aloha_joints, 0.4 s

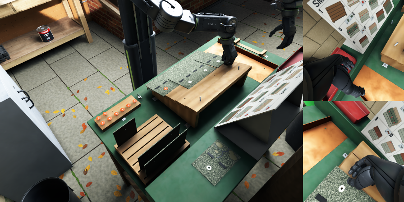R joints 61 -5 -97 61 50 -68 77, 478 113 940, -36 0 -93, 93 0 -36, 9, tips 12 29 104, 20 50 106, 6 50 105, -9 35 51, -18 33 46. L joints 54 33 -46 57 62 -74 -7, 616 281 1036, -34 0 -94, -88 34 32, 60, tips 12 -3 105, 18 -75 105, 3 -76 105, -10 -76 102, -23 -76 91. Torso joints 925. Base. Camera 892 -677 1625, -53 38 -76, 65 75 -8
[0.950, 0.577, -0.795, 0.993, 1.085, -1.288, -0.128, 0.75, 0.012, -0.003, 0.105, 0.018, -0.075, 0.105, 0.003, -0.076, 0.105, -0.010, -0.076, 0.102, -0.023, -0.076, 0.091, 1.072, -0.088, -1.699, 1.066, 0.872, -1.194, 1.342, 0.11, 0.012, 0.029, 0.104, 0.020, 0.050, 0.106, 0.006, 0.050, 0.105, -0.009, 0.035, 0.051, -0.018, 0.033, 0.046, 0.925, 0.000, 0.000, 0.000]

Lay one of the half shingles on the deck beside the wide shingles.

[0.950, 0.576, -0.796, 0.991, 1.085, -1.288, -0.129, 0.74, 0.013, -0.004, 0.105, 0.018, -0.075, 0.105, 0.003, -0.076, 0.105, -0.010, -0.076, 0.102, -0.023, -0.078, 0.091, 1.060, -0.068, -1.708, 1.128, 0.848, -1.213, 1.388, 0.12, 0.012, 0.029, 0.104, 0.020, 0.051, 0.106, 0.006, 0.051, 0.105, -0.009, 0.035, 0.053, -0.018, 0.033, 0.048, 0.925, 0.000, 0.000, 0.000]
